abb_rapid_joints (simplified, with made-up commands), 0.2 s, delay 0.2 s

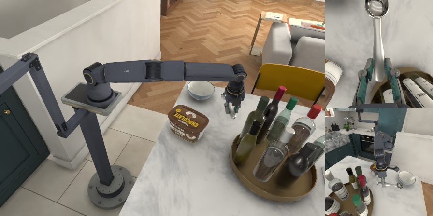R joints 11 67 58 45 138 -75 -87, 714 122 105, 10 23 -97, 92 34 18, 27. Camera 657 -636 746, -25 69 -68, 94 35 2
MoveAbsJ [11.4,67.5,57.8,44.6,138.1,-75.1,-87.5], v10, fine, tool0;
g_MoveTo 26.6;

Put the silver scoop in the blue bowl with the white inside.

MoveAbsJ [9.5,58.8,56.9,59.4,136.0,-71.0,-90.2], v300, fine, tool0;
g_MoveTo 0.0;
